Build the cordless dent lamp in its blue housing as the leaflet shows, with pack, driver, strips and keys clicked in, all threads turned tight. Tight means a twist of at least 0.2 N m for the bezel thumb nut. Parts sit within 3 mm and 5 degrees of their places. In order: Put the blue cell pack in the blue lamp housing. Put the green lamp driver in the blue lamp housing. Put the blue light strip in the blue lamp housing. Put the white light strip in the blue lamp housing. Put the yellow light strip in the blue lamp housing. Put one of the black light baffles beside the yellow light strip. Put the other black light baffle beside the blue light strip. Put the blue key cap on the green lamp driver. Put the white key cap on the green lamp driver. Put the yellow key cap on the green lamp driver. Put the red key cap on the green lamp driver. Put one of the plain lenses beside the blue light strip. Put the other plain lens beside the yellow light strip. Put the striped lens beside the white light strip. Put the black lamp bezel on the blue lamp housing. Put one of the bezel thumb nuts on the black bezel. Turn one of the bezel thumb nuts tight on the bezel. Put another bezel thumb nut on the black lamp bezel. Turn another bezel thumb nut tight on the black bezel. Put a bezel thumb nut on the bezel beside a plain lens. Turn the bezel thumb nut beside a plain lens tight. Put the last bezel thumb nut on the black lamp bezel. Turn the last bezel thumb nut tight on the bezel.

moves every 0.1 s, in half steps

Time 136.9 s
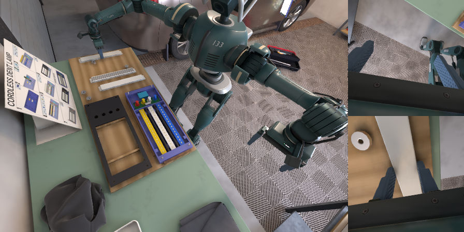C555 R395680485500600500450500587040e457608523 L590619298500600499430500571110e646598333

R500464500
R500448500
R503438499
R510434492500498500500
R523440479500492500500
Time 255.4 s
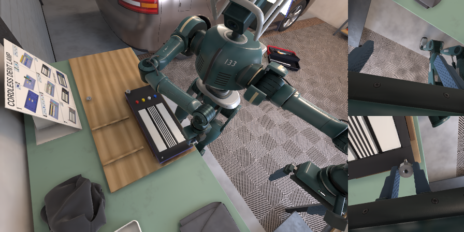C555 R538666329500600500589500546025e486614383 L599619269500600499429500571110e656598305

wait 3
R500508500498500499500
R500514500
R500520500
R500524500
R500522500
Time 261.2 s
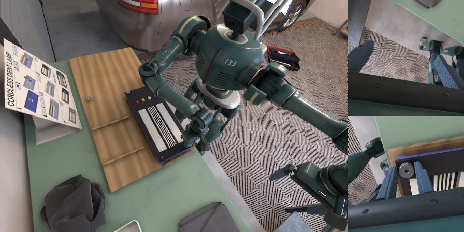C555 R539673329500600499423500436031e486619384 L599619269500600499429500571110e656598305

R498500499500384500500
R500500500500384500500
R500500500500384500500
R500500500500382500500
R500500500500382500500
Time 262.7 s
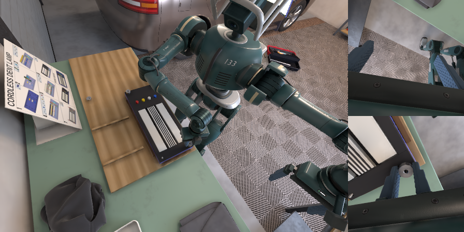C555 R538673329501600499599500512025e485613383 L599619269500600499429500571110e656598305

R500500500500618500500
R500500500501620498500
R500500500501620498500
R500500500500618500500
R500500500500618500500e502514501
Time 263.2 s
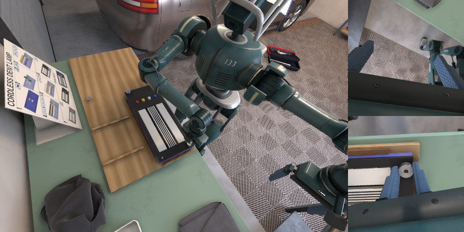C555 R538673329500600499556499417024e486615383 L599619269500600499429500571110e656598305

R500500500500620500500
R500500500500620500500
R500500500500618500500
R500500500498618499500
R500500500498618499500
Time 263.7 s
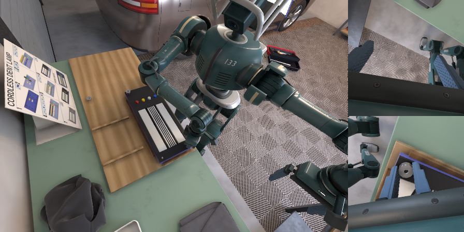C555 R538673329500600500461500408024e486618383 L599619269500600499429500571110e656598305

R500500500500618500500
R500500500500618500500e503518502
R500500500500618500500
R500500500500618500500
R502500501500618500500
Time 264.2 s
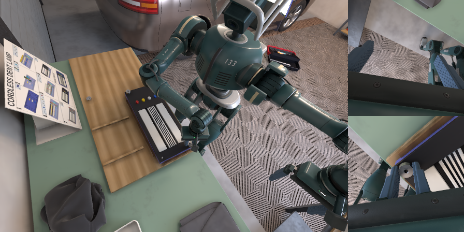C555 R538673329500600500400500504024e487622384 L599619269500600499429500571110e656598305

R502500501500618500500
R502500501500620500500
R502500501498620499500e505524503
R502500501498618499500
R502500501501618498500
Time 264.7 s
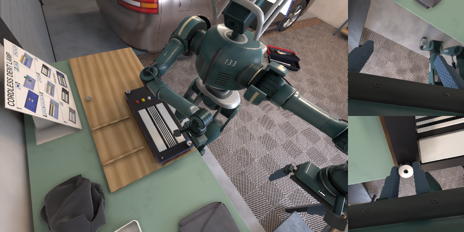C555 R538673329500600499459501591025e488627385 L599619269500600499429500571110e656598305

R502502501501618498500
R502502501501618498500
R502502501500610500500
R502500501500568500500
R502500501500524500500
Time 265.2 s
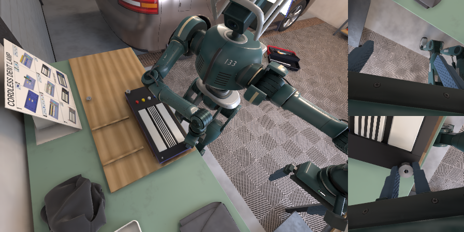C555 R538673329500600499548501588025e489631385 L599619269500600499429500571110e656598305

hold
hold
R502500501500450500510
R502500501500400500506
R500500500500382500500
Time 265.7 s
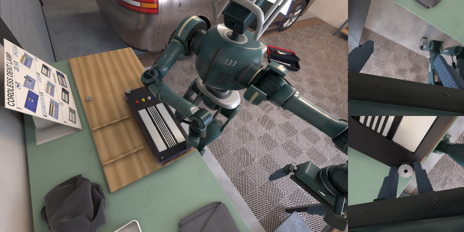C555 R539673329500600499519501598030e489629385 L599619269500600499429500571110e656598305

R498500499500382500500
R498500499500380500500e494484499
R500500500500380500500
R500500500500382500500
R498500499500380500500
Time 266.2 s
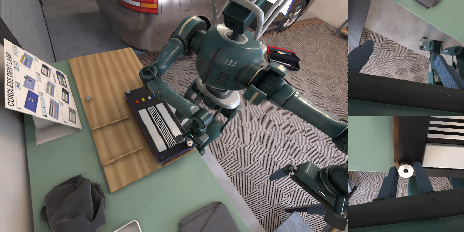C555 R539673329500600499420501561030e487624384 L599619269500600499429500571110e656598305

R500500500500380500500
R500500500500380500500
R500500500500382500500
R498498499500382500500
R500500500500380500500
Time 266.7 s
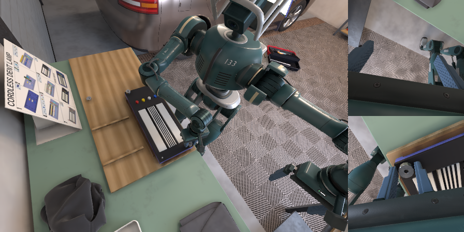C555 R538673329500600500411500455030e486619384 L599619269500600499429500571110e656598305

R500500500500380500500
R500500500500380500500
R500500500500380500500
R500500500500380500500e500500500
R500498500500380500500
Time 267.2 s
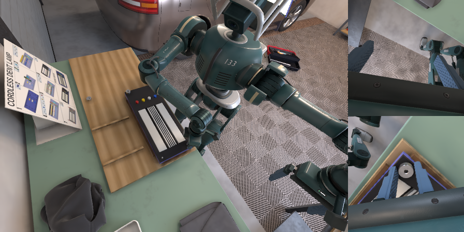C555 R538673329500600499501499400030e486617383 L599619269500600499429500571110e656598305

R500500500500380500500
R500500500500380500500
R500500500500382500500
R500500500500382500500
R500500500500380500500
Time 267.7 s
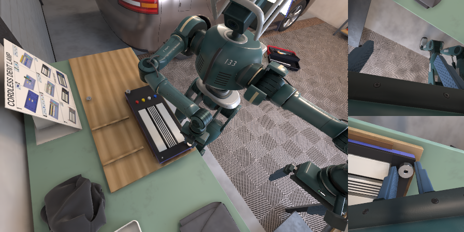C555 R538673329501600499590499456030e486614383 L599619269500600499429500571110e656598305

R500500500500380500500
R500500500499380502500
R500500500499396502491
R500500500500478500500
R500500500500568500500
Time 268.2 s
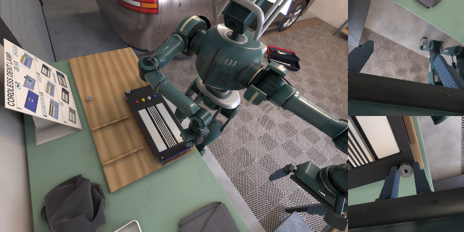C555 R538673329501600499593500536025e485612383 L599619269500600499429500571110e656598305

R500500500500612500500
R500500500501620498500
R500500500501620498496e503516499
R500500500500620500500
R500500500500622500500
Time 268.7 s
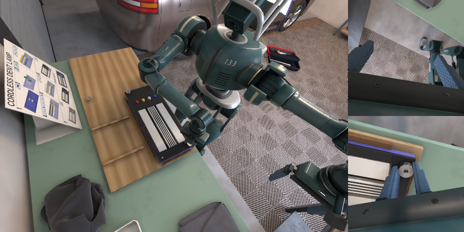C555 R538673329500600500583499444025e486615383 L599619269500600499429500571110e656598305

R500500500500620500500
R500500500498620499500
R500500500498620499500
R500500500500620500500
R500500500500620500500
